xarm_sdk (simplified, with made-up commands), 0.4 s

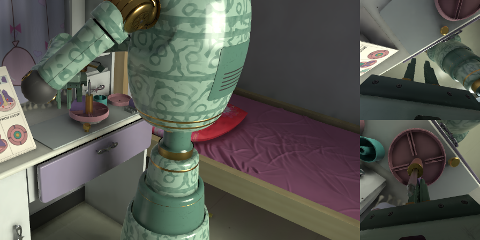R 470 18 99, 0 0 -100, -81 58 0, 3. L 361 187 158, 0 0 -100, -72 -69 1, 22. Base. Camera -647 1036 752, 48 -77 -43, -82 -57 11
right.set_servo_cartesian([470.4, 18.3, 99.0, -179.8, -0.1, -125.8])
right.set_gripper_position(21)
left.set_servo_cartesian([361.0, 187.3, 158.1, 179.6, 0.0, -46.2])
left.set_gripper_position(170)
base.move(0.0, 0.0, 0.0)

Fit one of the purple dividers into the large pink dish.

right.set_servo_cartesian([469.9, 18.0, 97.5, -179.8, -0.1, -125.8])
right.set_gripper_position(153)
left.set_servo_cartesian([361.3, 187.4, 158.0, 179.6, 0.0, -46.2])
base.move(0.0, 0.1, 0.0)
